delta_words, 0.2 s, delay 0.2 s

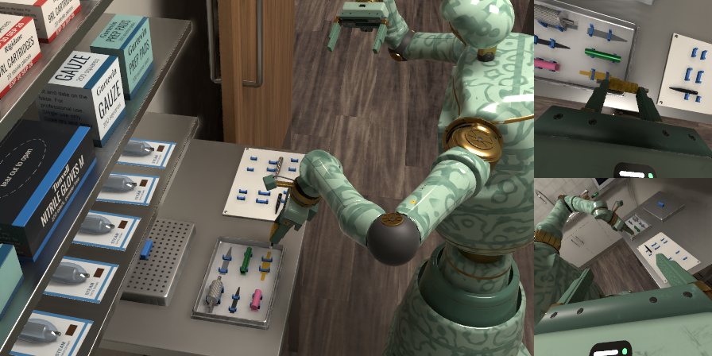R 216 865 1566, -32 48 -82, -86 21 46, 110. L 29 1121 1180, -42 90 9, 19 -1 98, 49. Camera 1189, 0 63 77, 100 0 0

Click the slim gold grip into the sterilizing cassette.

R right 0 tipaway 0 L right 1 down 2 near 51 tipleft 1 close 10
